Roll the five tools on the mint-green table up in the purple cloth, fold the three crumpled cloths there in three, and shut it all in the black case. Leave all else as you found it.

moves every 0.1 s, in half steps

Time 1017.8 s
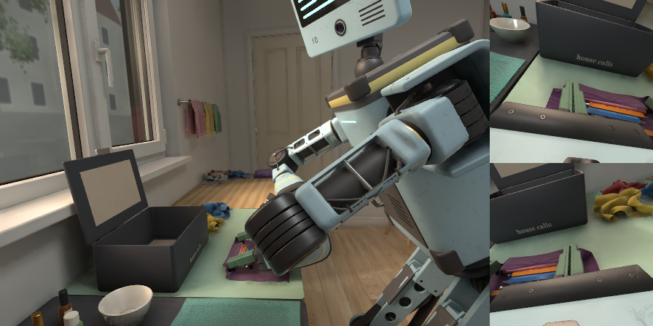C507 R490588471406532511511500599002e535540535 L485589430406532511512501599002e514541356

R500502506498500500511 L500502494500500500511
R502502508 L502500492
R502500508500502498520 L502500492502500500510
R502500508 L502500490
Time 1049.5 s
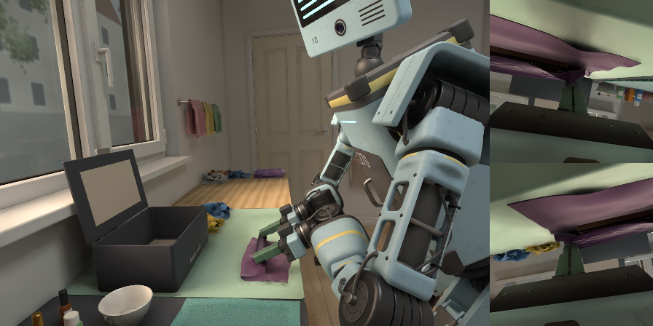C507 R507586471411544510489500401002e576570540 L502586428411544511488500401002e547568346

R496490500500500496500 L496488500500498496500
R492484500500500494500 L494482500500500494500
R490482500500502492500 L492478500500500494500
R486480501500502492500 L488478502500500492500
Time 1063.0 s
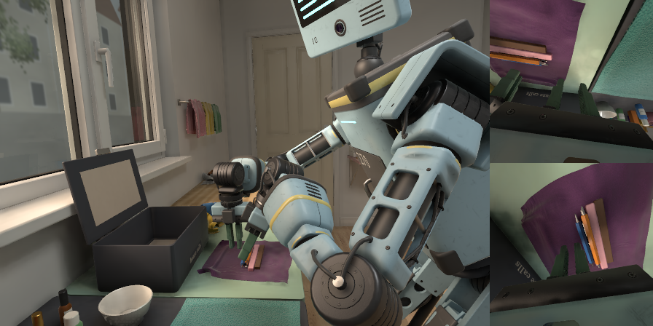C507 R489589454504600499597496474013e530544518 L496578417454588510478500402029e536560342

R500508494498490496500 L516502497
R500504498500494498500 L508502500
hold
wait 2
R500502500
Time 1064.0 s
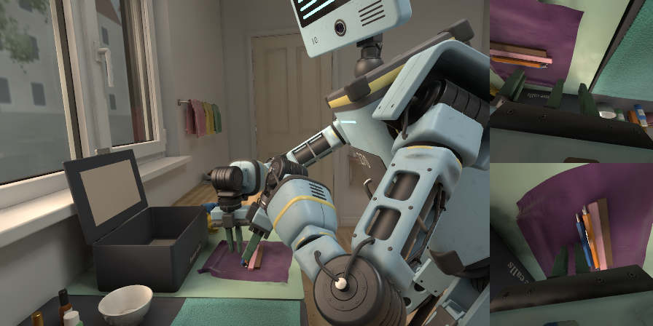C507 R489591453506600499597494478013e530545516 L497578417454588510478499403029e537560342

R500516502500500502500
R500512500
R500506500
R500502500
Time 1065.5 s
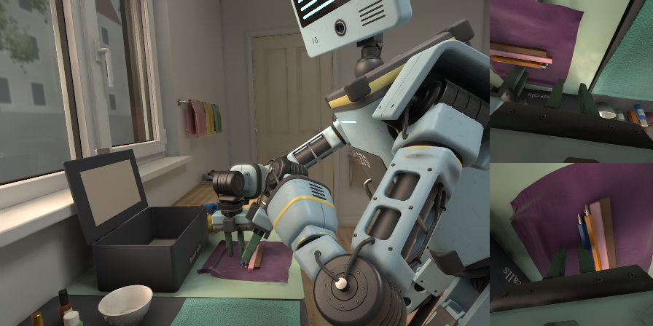C507 R489594453504600499597495477022e531546516 L497578417454588510478499403029e537560342

R506504500500500498504
R506502498
R506504498500500500504
R508504498
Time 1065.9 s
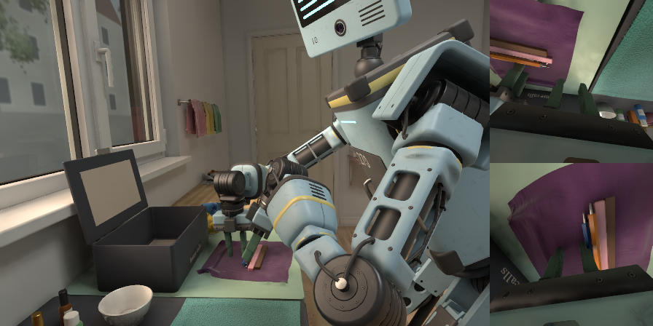C507 R490594453504600499597495477030e532546517 L497578417454588510478499403029e537560342

R506504500500500498504
R506502500
R506504500500500498503
R506504500
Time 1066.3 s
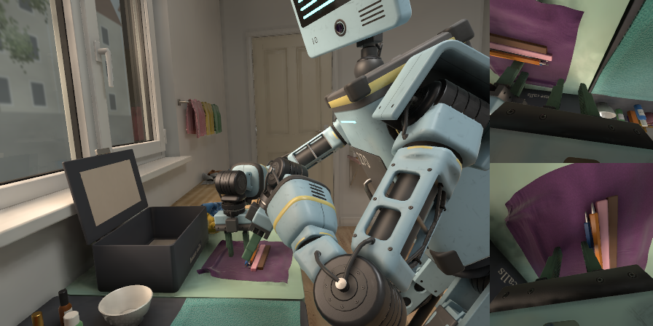C507 R491594453505600498597495477037e532547517 L497578417454588510478499403029e537560342

R506504500500500500504
R506504498
R506504498500500498504
R506502498
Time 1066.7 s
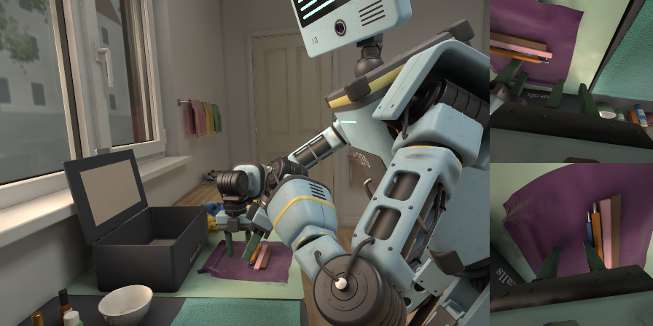C507 R492594452504600499597495477045e532547517 L497578417454588510478499403029e537560342

hold
R504504500
hold
hold
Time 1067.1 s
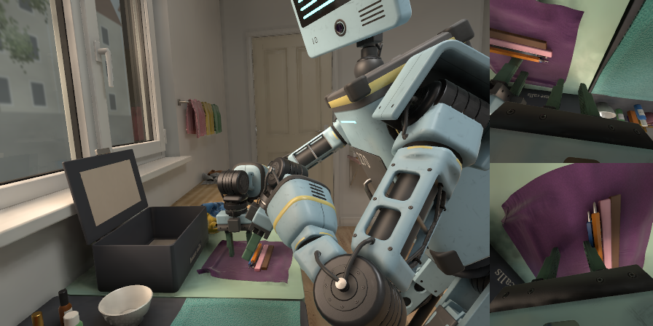C507 R492594452505600499597495477046e532547517 L497578417454588510478499403029e537560342

hold
R500494500500500500500 L500500500502500502500
R500482500502502502496 L502500502502500504500
R498468498502502504500 L504500502502500506500
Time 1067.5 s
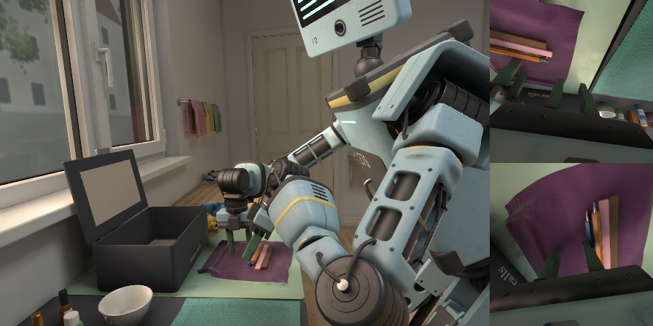C507 R492592452504600499597496476042e532547517 L497578417453587511478500403029e537560341

R498462498502504506500 L504500504502500508500
R498464500500506508500 L504500504502500508500
R498472500500510510497 L504500502502500508500
R500480502498518512500 L504500502502500510500
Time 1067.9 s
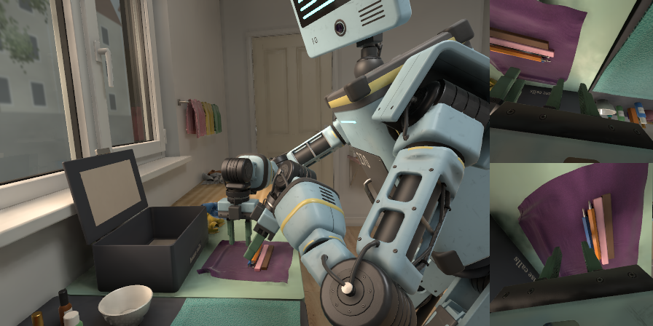C507 R492585452497600500595503470039e531545518 L498578418447584512478500403029e539561340

R504484504497526516500 L504500502502500512500
R508486508497528518500 L504502502502500512500
R512488510497528520500 L504502502502500512500
R515490513497530520500 L504502502502500512500
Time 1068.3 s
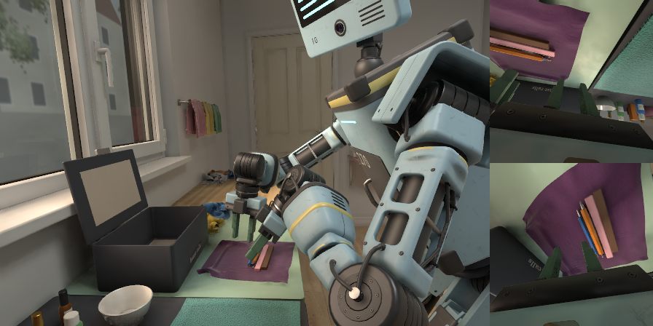C507 R494582454483599499586515451039e534547522 L499578418440579514478500403029e541562339

R517490515497530520497 L504500502502500510500
R521490515497528518500e511502526 L504500502504500510500e508498490
R523490517497528518500e505490530 L504502502504500512500
R523492517497528520500e509498526 L504504502502500512500
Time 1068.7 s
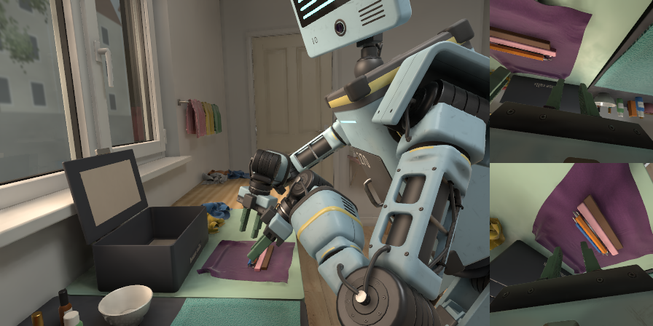C507 R498580458469595502570525433036e536548527 L500578418434573516477501403029e543562337

R525494517497528520500e515510515 L504502502502500512500
R525494517497528518500 L504502502502500512500
R523494517497528518496 L502500502502500512500
R521496517497528518500 L502502502502500510500
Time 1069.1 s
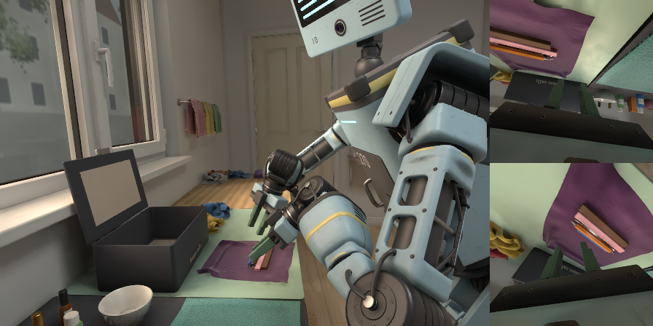C507 R503578461456590508551531420032e540551530 L501579419428567517477500403029e546563335

R519496515495528520500 L502502502502500510500
R516498511491526520500 L504504502502500510500
R514498509487522522500 L504504502502500510500
R512500510487520524500 L502502502502500508500
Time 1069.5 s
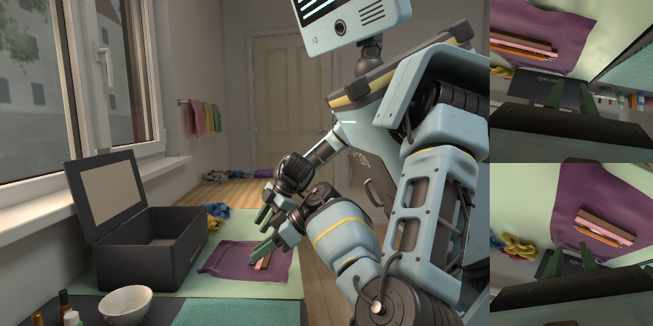C507 R507578464444582510530531410032e544555531 L501579419423561518477501403029e549564334

R512500510485518525500 L502502502502500508500
R512500508485518525500 L502502502502500508500
R512502508485518525500 L504504502500500508500
R512502510485520525500e522514509 L504504502500500508500
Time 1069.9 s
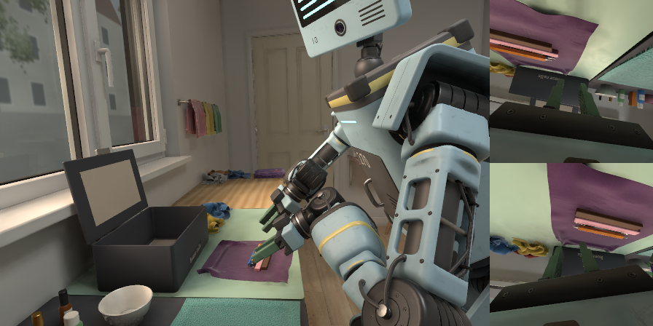C507 R509578466431572510511525404032e550559534 L502580419420557519477500403029e551564334

R512502510485520525500 L504502502502500508500
R512504510485520525500 L502502502502500508500
R512504508485518525500 L502504502502500510500
R512504508485518525500 L502504502502500510500
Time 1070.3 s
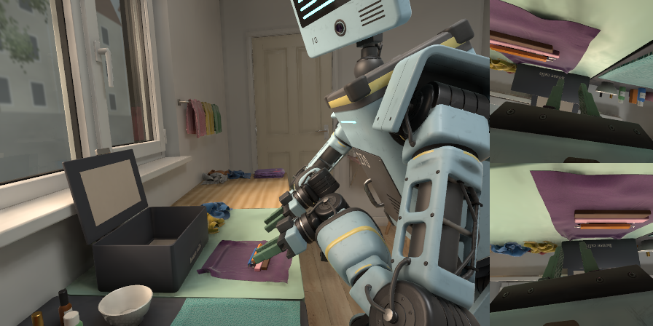C507 R512579468421559514493514401032e556563535 L503581420416551520477500403029e553565333

R512506508485518525500e538524499 L502504502502500508500
R512508508487518522500e548530494 L502502500502500506500
R510506508489516518500e550532494 L502502502502500506500
R506504506493512514500e542524494
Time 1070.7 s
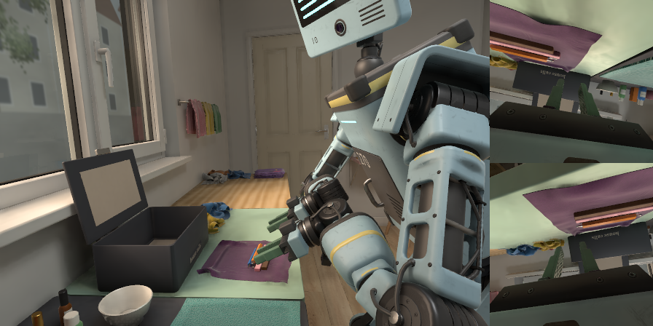C507 R514580469414548519480502402032e565569534 L503581420414546520477501403029e555566332

R504502504494506510500 L500502500500500504500
hold
Re508506498 L500502500
hold
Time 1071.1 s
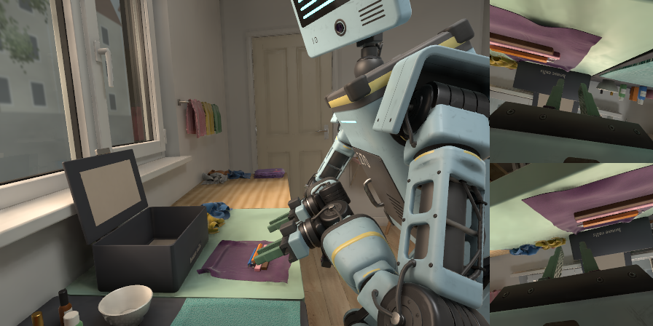C507 R515580470413546520478500402032e569570534 L503581420413545520477500403029e556566332

hold
R500500500
hold
B496500500
B484500499
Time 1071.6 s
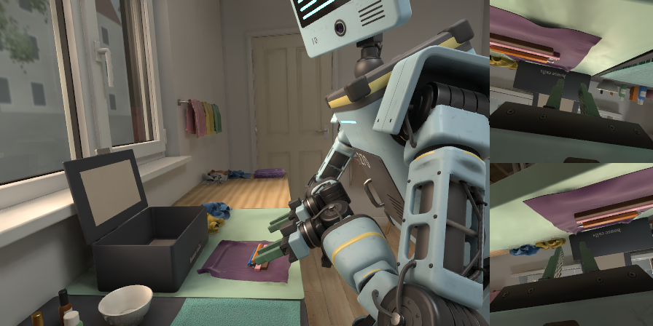C507 R515581469413546519478500402032e570571534 L504582420413545520477500403029e556566332

B470500499
B462500499
B466500499
R498500500500502500500 B481500499
